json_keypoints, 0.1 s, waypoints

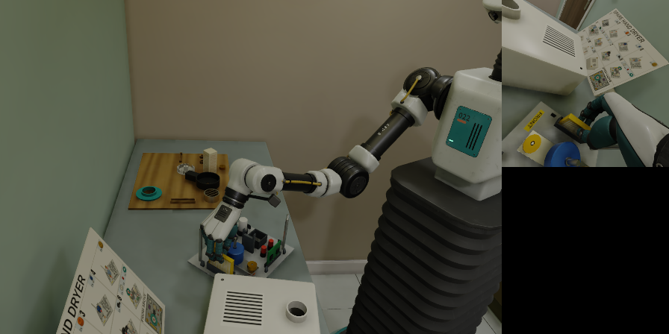R 632 -215 73, 1 -2 -100, 91 42 0, 6, tips 15 36 124, 24 57 125, 6 57 125, -10 43 55, -22 42 51. Base. Camera 1013 452 761, -49 -73 -48, -85 52 8
{"arm": {"points": [630.6, -211.8, 192.9, 620.0, -220.1, 72.9, 643.6, -209.2, 72.9], "thumb": [15.2, 35.8, 124.3], "index": [24.2, 57.0, 125.1], "middle": [6.2, 56.5, 125.1], "ring": [-9.9, 42.8, 55.5], "little": [-22.0, 42.2, 50.6]}, "base": [0.0, 0.0, 0.000]}

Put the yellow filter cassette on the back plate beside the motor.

{"arm": {"points": [630.2, -212.1, 188.9, 622.2, -218.7, 69.0, 640.5, -210.5, 69.0], "thumb": [16.5, 56.7, 116.3], "index": [22.2, 47.5, 121.1], "middle": [5.5, 45.9, 120.2], "ring": [-10.0, 42.6, 55.6], "little": [-21.4, 41.7, 50.9]}, "base": [-0.1, 0.1, 0.000]}
